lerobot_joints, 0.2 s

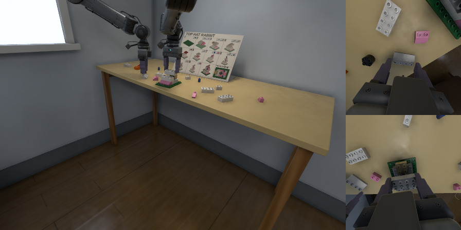R joints -14 8 -49 94 27 -78 13, 221 -30 816, 0 0 -100, 18 -98 0, 62. L joints -23 26 -36 102 -14 -68 5, 173 152 788, 0 0 -100, -77 -64 0, 63. Torso joints 614. Base. Camera -490 -669 1026, 67 58 -46, 67 -74 5
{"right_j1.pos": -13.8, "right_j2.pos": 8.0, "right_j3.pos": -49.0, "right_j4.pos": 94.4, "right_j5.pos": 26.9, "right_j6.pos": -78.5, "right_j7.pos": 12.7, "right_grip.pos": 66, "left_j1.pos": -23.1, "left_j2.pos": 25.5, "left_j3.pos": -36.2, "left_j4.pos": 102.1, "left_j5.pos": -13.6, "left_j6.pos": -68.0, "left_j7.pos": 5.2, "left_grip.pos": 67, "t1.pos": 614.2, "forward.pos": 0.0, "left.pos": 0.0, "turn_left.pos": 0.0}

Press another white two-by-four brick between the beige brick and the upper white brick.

{"right_j1.pos": -13.9, "right_j2.pos": 7.7, "right_j3.pos": -48.7, "right_j4.pos": 93.6, "right_j5.pos": 26.7, "right_j6.pos": -77.7, "right_j7.pos": 12.7, "right_grip.pos": 56, "left_j1.pos": -23.2, "left_j2.pos": 25.5, "left_j3.pos": -36.2, "left_j4.pos": 102.1, "left_j5.pos": -13.7, "left_j6.pos": -68.0, "left_j7.pos": 5.2, "left_grip.pos": 67, "t1.pos": 614.1, "forward.pos": 0.1, "left.pos": -0.1, "turn_left.pos": 0.0}
